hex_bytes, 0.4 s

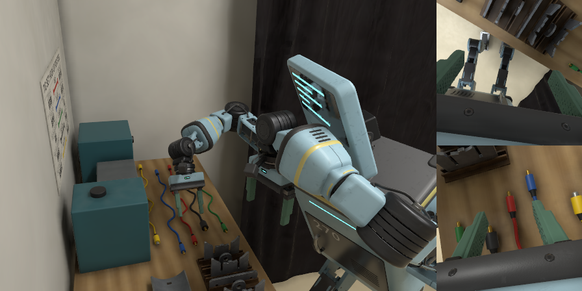R -61 661 955, 19 79 -59, -96 3 -28, 58. L 139 483 727, 0 100 0, -59 0 81, 110. Base. Camera 1615, 2 41 91, 100 -4 0

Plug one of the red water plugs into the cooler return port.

7DB7FE8F47F780380DC1C800800800800800800000800800800
